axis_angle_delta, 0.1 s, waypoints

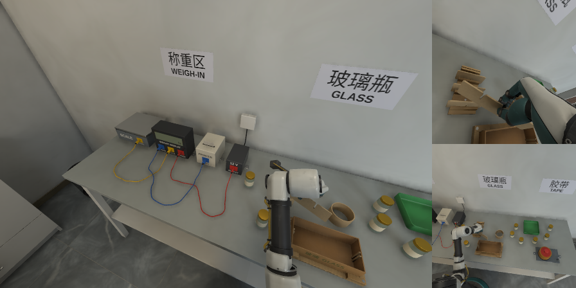R 480 -279 147, 5 -6 -100, 70 -71 8, 0, tips 15 38 124, 24 51 126, 6 52 125, -10 41 59, -21 39 54. Base. Camera 88 4 705, 76 6 -65, 7 -100 0

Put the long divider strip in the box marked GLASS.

position: -7.9 -5.1 -0.1; rotation: -0.02 0.05 1.00 12.6; gripper: 0.1; thumb: 0.1 1.3 -0.5; index: -0.2 -0.8 -0.2; middle: 0.0 -0.5 -0.3; ring: 0.0 -0.1 0.1; little: 0.1 0.0 0.0
base: 0.1 0.0 0.1
